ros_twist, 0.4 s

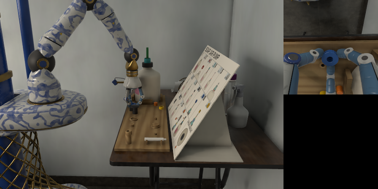R 437 179 28, 0 0 -100, 53 85 0, 29, tips 0 -24 146, 19 11 146, -19 11 146. Base. Camera 545 -1135 476, -5 96 -29, 100 4 -1

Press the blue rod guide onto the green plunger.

twist: {linear: {x: 0.000, y: 0.001, z: 0.037}, angular: {x: 0.00, y: 0.00, z: 0.00}}
gripper: {position: 0.015}
thumb: {thumb_x: 0.000, thumb_y: 0.000, thumb_z: 0.000}
index: {index_x: 0.000, index_y: 0.000, index_z: 0.000}
middle: {middle_x: 0.000, middle_y: 0.000, middle_z: 0.000}
cmd_vel: {linear: {x: 0.000, y: 0.000}, angular: {z: 0.000}}
